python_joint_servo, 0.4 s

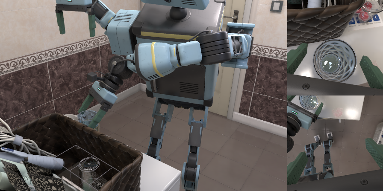R joints 6 135 50 101 -45 99 -138, 407 -289 1230, 0 0 -100, 0 -100 0, 110. L joints 130 -8 -108 83 68 -49 65, 527 -205 967, 49 -42 -76, -65 -76 0, 100. Torso joints 411. Camera 1215 246 1444, -85 -30 -44, -34 94 0
right.servo_j([0.099, 2.349, 0.867, 1.757, -0.786, 1.726, -2.412])
right.gripper.move(0.110)
left.servo_j([2.263, -0.141, -1.879, 1.454, 1.193, -0.854, 1.142])
left.gripper.move(0.100)
torso.move(0.411)

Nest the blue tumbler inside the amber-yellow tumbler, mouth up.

right.servo_j([0.103, 2.350, 0.869, 1.753, -0.784, 1.730, -2.413])
left.servo_j([2.378, -0.068, -1.819, 1.588, 1.267, -0.915, 1.159])
torso.move(0.409)
